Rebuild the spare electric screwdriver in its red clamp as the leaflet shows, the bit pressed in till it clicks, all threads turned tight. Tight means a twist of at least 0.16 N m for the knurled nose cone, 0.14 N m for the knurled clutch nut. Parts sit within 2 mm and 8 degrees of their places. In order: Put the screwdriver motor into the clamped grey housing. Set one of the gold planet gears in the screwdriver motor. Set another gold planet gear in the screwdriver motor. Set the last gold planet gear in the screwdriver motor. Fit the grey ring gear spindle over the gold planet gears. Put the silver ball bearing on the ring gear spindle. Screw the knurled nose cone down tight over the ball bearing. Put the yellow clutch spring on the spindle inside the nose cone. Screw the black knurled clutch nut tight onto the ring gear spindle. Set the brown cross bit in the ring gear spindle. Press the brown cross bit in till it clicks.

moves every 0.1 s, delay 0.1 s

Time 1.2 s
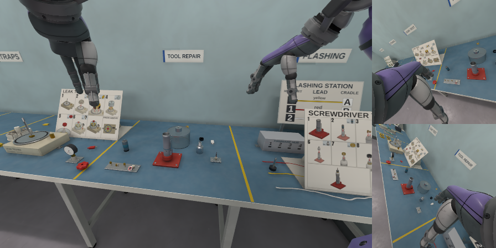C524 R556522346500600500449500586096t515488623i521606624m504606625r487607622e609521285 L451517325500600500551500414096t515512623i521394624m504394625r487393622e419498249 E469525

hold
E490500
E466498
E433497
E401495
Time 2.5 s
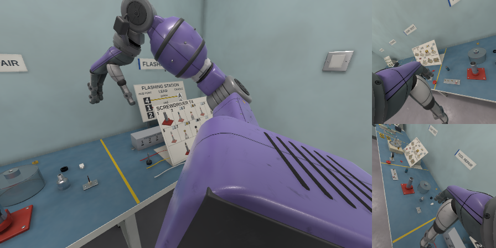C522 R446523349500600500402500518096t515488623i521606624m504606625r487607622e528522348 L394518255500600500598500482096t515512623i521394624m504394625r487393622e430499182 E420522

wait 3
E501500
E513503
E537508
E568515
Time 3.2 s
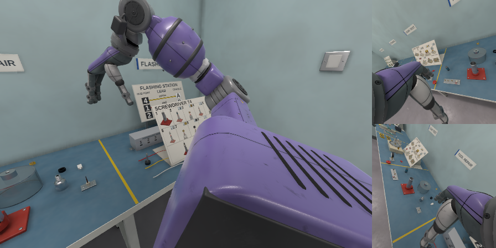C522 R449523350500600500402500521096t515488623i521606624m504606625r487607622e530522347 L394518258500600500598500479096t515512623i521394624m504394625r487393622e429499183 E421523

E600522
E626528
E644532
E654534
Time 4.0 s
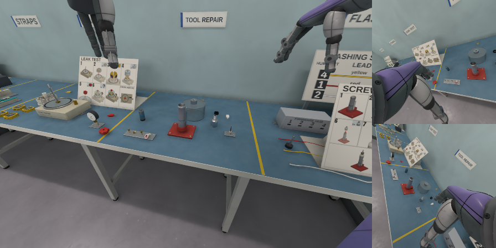C536 R584518329500600500473500596096t515488623i521606624m504606625r487607622e620516256 L477512335500600500527500404096t515512623i521394624m504394625r487393622e427493269 E484536

E563514
hold
hold
hold
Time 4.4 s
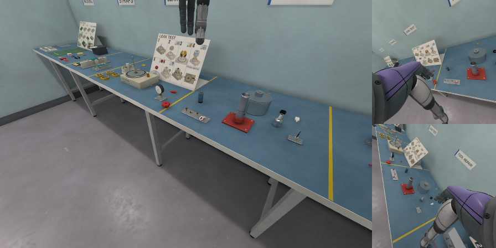C540 R609516302500600500500500600096t515488623i521606624m504606625r487607622e623515222 L507511337500600500500500400096t515512623i521394624m504394625r487393622e441492288 E500540

hold
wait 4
Li501500500r500511501
Li502500500m501500500r500542494
Li502500500m502500500r502563467
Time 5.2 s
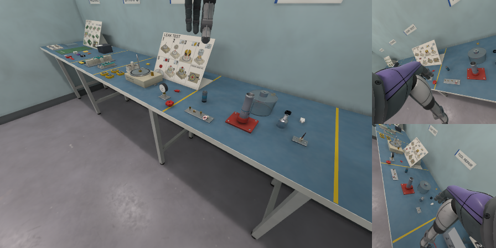C540 R610516301500600500501500600096t515488623i521606624m504606625r487607622e623515221 L508511337500600500499500400096t515512623i521394624m504394625r488396622e442492288 E500540

Lr503549448
Lr502521458
Lr501502478
hold
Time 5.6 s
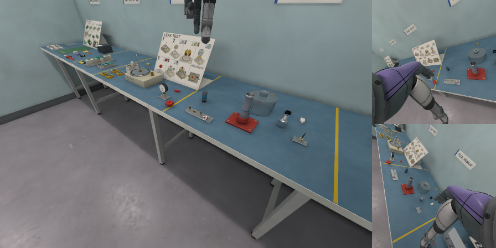C540 R610516301500600500501500600096t515488623i521606624m504606625r487607622e623515221 L508511337500600500499500400096t515512623i523394624m506394625r490461571e442492288 E500540

hold
Lr500500499
Ri501500500r500489501
Ri502500500m501500500r500458494
Rm502500500r502437467
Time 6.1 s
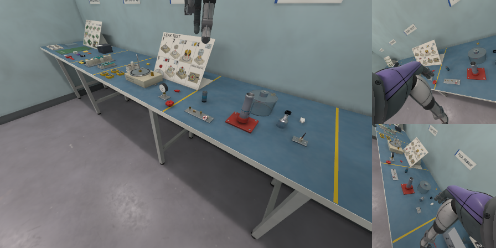C540 R610516301500600500501500600096t515488623i522605624m504606625r487598623e623515221 L508511337500600500499500400096t515512623i523394624m506394625r490460567e442492288 E500540

Rm502500500r503452448
Ri501500500r502481459
Rr501497481
Rr500499493
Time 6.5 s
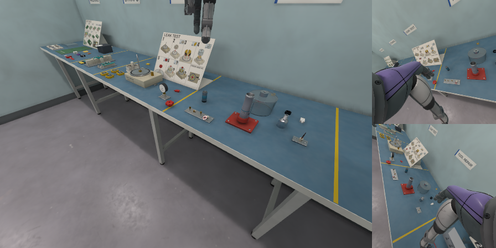C540 R610516301500600500501500600096t515488623i523605624m506606625r490540572e623515221 L508511337500600500499500400096t515512623i523394624m506394625r490460567e442492288 E500540

Rr500500495
B502501496
B507504487
B513509475
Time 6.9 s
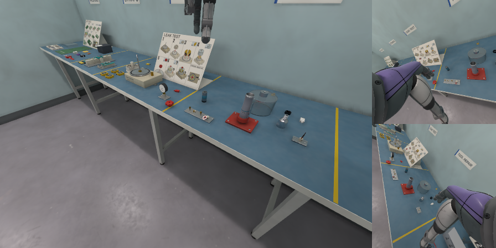C540 R610516301500600500501500600096t515488623i524605624m506606625r490540566e623515221 L508511337500600500499500400096t515512623i523394624m506394625r490460567e442492290 E500540

B520513463
B527516451
B532519441
B536521434
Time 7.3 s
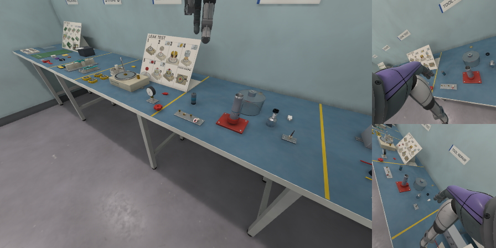C540 R610516301500600500501500600096t515488623i524605624m506606625r490540566e622515220 L508511337500600500499500400096t515512623i523394624m506394625r490460567e443492292 E500540

B539523427
B541523425
B542523424
B540523426
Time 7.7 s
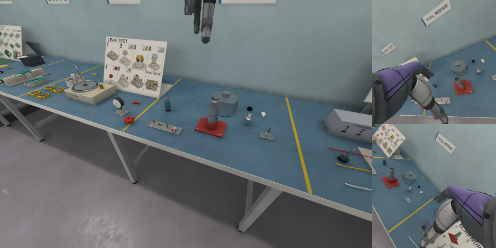C540 R610516301500600500501500600096t515488623i524605624m506606625r490540566e622515220 L508511337500600500499500400096t515512623i523394624m506394625r490460567e443492292 E500540

B539522428
B536520434
B531518442
B527516450
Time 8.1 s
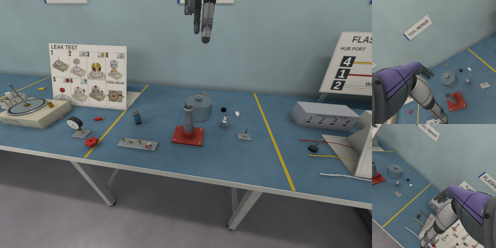C540 R610516301500600500501500600096t515488623i524605624m506606625r490540566e623515220 L508511337500600500499500400096t515512623i523394624m506394625r490460567e443492291 E500540

B521513461
B514509473
B507505485
hold
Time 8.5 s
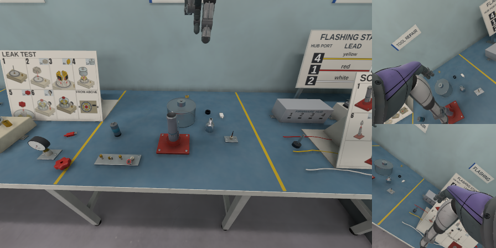C540 R610516301500600500501500600096t515488623i524605624m506606625r490540566e623515220 L508511337500600500499500400096t515512623i523394624m506394625r490460567e442492288 E500540

hold
hold
hold
hold
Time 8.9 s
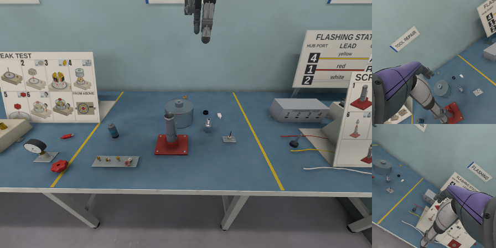C540 R610516301500600500501500600096t515488623i524605624m506606625r490540566e623515221 L508511337500600500499500400096t515512623i523394624m506394625r490460567e442492288 E500540

R501502503507503506500t500505501i500491501m500494500 L493505501t500495501i500509501m500506500
R501503506514507513500t500511501i500486501m500489500 L485511503t500489501i500514501m500511500
R500504507517508516500t500511501i500487500m500488500 L477518506t500489501i501513500m500512500
R500505508518508515500t500512500i500489500m500488500 L471523507t500488500i501511500m500512500
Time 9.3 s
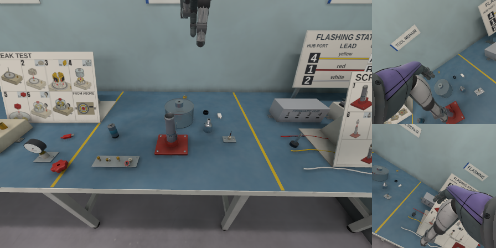C540 R609517303488598514508487599085t515496624i524593626m506598625r490540566e624533227 L504514338500600500499500400085t515504624i523407625m506402625r490460567e436495289 E500540

R499506508518508513500t500512500i500489500m500488500 L465527507t500488500i500512500m500512500
R499507508518508512500t500512500i500495500m500489500 L461530508t500488500i500505500m500512500
R499508508519509512500t500505500i500496500m500495500 L458532509t500495500i500505500m500505500e461520493
R499508509519509512500t500499500i500499500m501500500 L459532509t500496500i500503500m500505500
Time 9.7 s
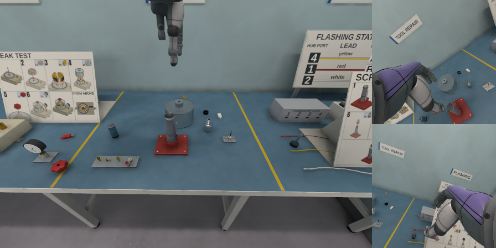C540 R609519308473586543525463590058t515510624i524583625m506583625r490540566e618558237 L489526341500600500499500400057t515490624i524418625m506417625r490460567e420504288 E500540

R499508509519508512500t500506500i500495500m500497500r500500499 L459532509t499500500i500501500m500501500
R499509509519509512500t500502500i500499500m500498500r500500499 L459532509500501500500t500491499i500504499m500505499r500499498
R497513513519510510500t500506500i500497500m500497500 L460531509t500499500i500501500m500501500r500500499
R496517516520512509500t500499500i500502500m500499500r500500501 L460532508t501494500i500503500m500504500
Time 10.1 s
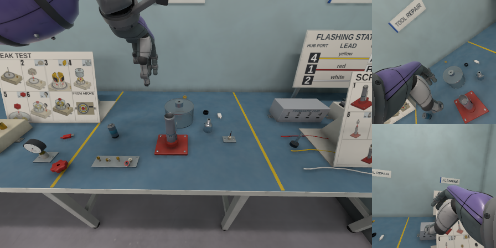C540 R608521312467567566542447574052t515513624i524579625m506581625r490540565e609574241 L473538345500600500498500400051t515487624i524421625m506420625r490460566e409512285 E500540

R496518518521513508500m500501500 L460532509t500502500i500499500m501499500r500500501e474517483
R495521520521514507500i500502500m500501500 L459533509i500499500
R493528524518518505500 L460531509m500498500
R492536529513524503500e416534505 L461532508
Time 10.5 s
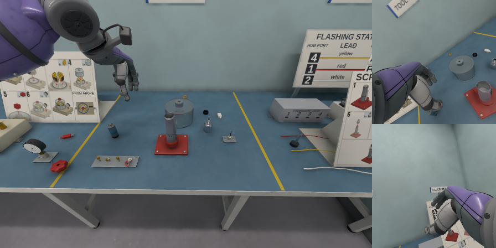C540 R607528321476539589560435545053t515513624i524581625m506581625r490540566e586595244 L455552349500600500498500400049t515485624i524421625m507421625r490460566e397520278 E500540

R490540530500526501500e431519507 L461533508
R489540528487526500500e454506512 L461533509
R493533521479521502500e484496517 L464531508
R497524515476516504500e510489520 L469527507
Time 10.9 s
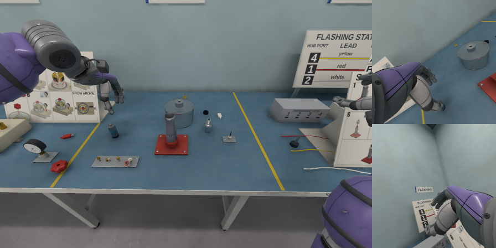C540 R604544333509537593573435519054t515513624i524581625m506581625r490540566e558604247 L438567353500600500498500400050t515486624i524421625m506421625r490460566e389528271 E500540

R499521512475514505500e526484521 L477523505
R499521510475514506500e523482526 L484521503
R500518508476512508500e510480531 L491516502
R500515507478509509500e500479534 L497511501
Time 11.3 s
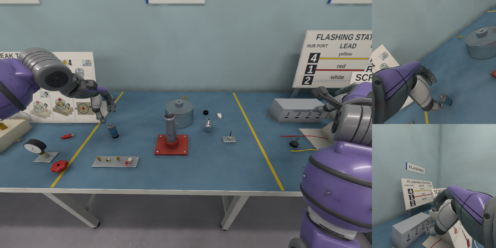C540 R603557338524571567584450523054t515513624i524581625m506581625r490540566e565597260 L427579355500600500498500400050t515486624i524421625m506421625r490460566e386532267 E500540

R500514506478508510500e498477533 L500506500
R500515506478508510500
R501514507479508510500
R500515507479508510500
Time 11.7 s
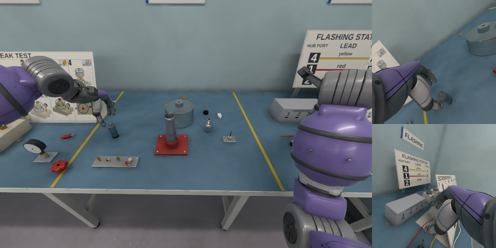C540 R603564340518591537593472524054t515513624i524581625m506581625r490540566e564587273 L427581355500600500498500400050t515486624i524421625m506421625r490460566e386533267 E500540

R500517506481507509500
R501518505484506509500
R502519504486506509500
R501519503488505508500
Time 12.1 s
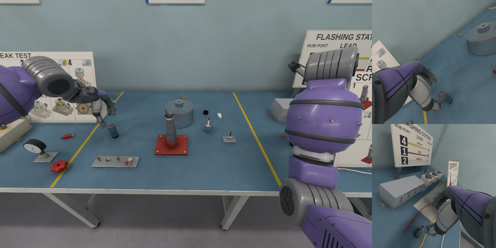C540 R603572341507599510598492519054t515513624i524581625m506581625r490540566e564578281 L427581355500600500498500400050t515486624i524421625m506421625r490460566e386533267 E500540

R500522502492503506500
R500522501
R500519501
R500513501
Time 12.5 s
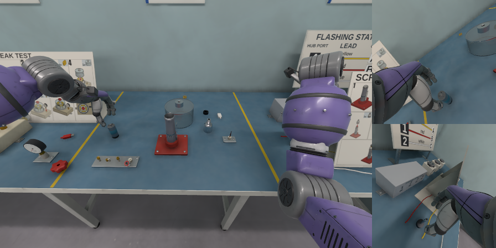C540 R603581342499600500599501515054t515513624i524581625m506581625r490540566e563579280 L427581355500600500498500400050t515486624i524421625m506421625r490460566e386533267 E500540

R500506500
hold
R500500500
hold
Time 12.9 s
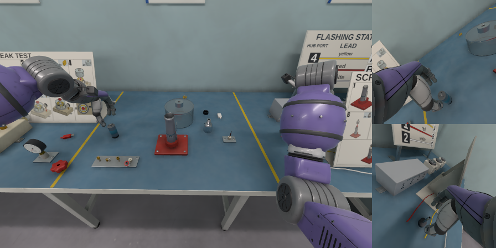C540 R603584342500600500599500515054t515513624i524581625m506581625r490540566e563580280 L427581355500600500498500400050t515486624i524421625m506421625r490460566e386533267 E500540

L500501500t500497500i500503500m500502500
L500504500t500495500i500505500m500505500
L500508500t500495500i500505500
L500512500t500496500i500505500m500505500
L500514500t500496500i500505500m500505500
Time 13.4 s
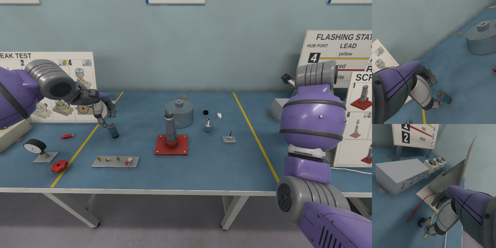C540 R603584342500600500599500515054t515513624i524581625m506581625r490540566e563580280 L427584355500600500498500400040t515481624i524427625m506426625r490460566e386534267 E500540

L500514500i500504500m500505500
L500513500t500497500i500504500m500505500
L500509500t500497500i500504500m500504500
L500505500t500496500i500504500m500504500
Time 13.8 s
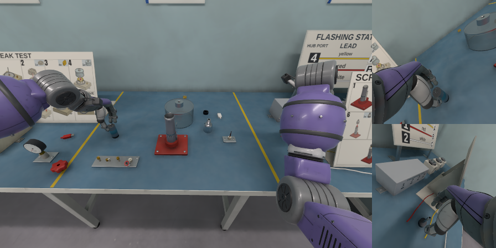C540 R603584342500600500599500515054t515513624i524581625m506581625r490540566e563580280 L427589355500600500498500400030t515477624i524432625m506432625r490460566e386536267 E500540

L500501500t500496500i500504500m500504500
Lt500496500i500504500m500505500
Lt500496500i500505500m500505500
L500500500t500501500i499500500m500505500
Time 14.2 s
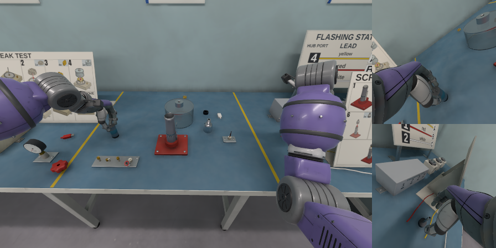C540 R603584342500600500599500515054t515513624i524581625m506581625r490540566e563580280 L427590355500600500498500400023t515474624i524436625m506437625r490460566e386536267 E500540

Lt500497499i499501499m500501499
Lt500491498i499503499m500501499r500500498
L500500500r500500497
L500494500m500502498r500500497
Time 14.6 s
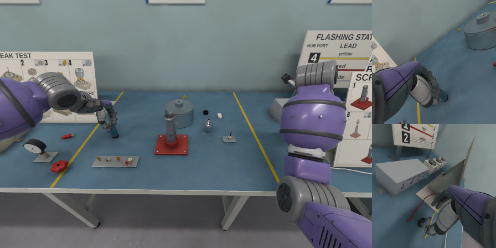C540 R603584342500600500599500515054t515513624i524581625m506581625r490540566e563580280 L427590355500600500498500400021t515473624i523437625m506437625r490460565e386536267 E500540

L501488500500501500500i500505499m500504499r500500497
L503479500500503500500t501492499r500500497
L506471498500505500500m500505499r500500497
L515463497500508500500t501490498i499505499m500505498r500500497e502485503
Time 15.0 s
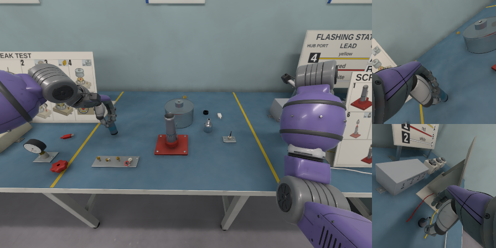C540 R603584342500600500599500515054t515513624i524581625m506581625r490540566e563580280 L428581355500600500494500400021t515473625i524437625m506438625r490460560e386534267 E500540

L523461495499510500500t502489497i499506498r500499497
L532462493500511500500
L537467492500511500500m500505498r500499498
L541468491500511500500t501489497r500499498
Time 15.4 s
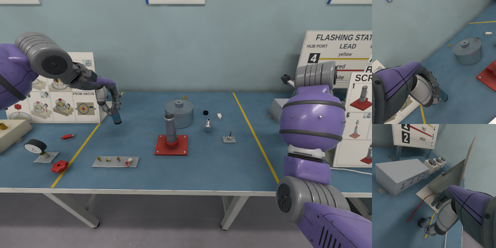C540 R603584342500600500599500515054t515513624i524581625m506581625r490540566e562580280 L439567353500600500480500402020t516473624i524437625m506438625r490459558e388529269 E500540

L542472491500510500500e513485515
Re497501502 L544476490500510500500
L545478490499510500500
L547479490500511500500
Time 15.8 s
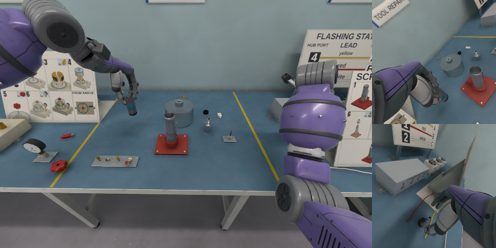C540 R603583342500600500599500515054t515513624i524581625m506581625r490540566e562580280 L460554348500600500464500407020t516473624i524437625m507438625r490458556e396522277 E500540

L547483490500511500500
L543487490500510499500
L539490491500510499500
L531495493500508500500
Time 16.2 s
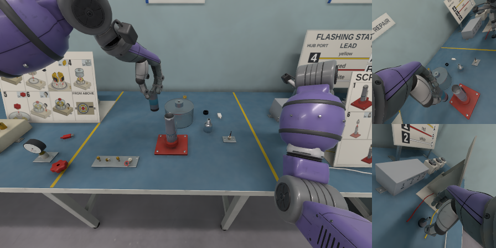C540 R603583342500600500599500515054t515513624i524581625m506581625r490540566e562580280 L479548343500600500449500414020t516473624i524437625m507438625r490458556e404519284 E500540

L525499495500506500500
L515504497
L507507499
hold
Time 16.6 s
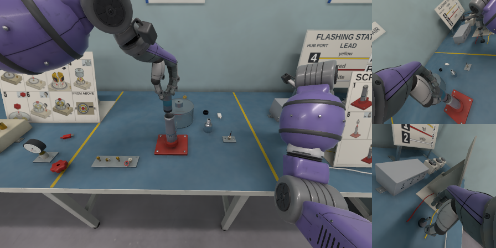C540 R603583342500600500599500515054t515513624i524581625m506581625r490540566e562580280 L486549342500600500445500417020t516473624i524437625m507438625r490458556e408519286 E500540

L500502500
hold
hold
L500504499500503500500e499499499
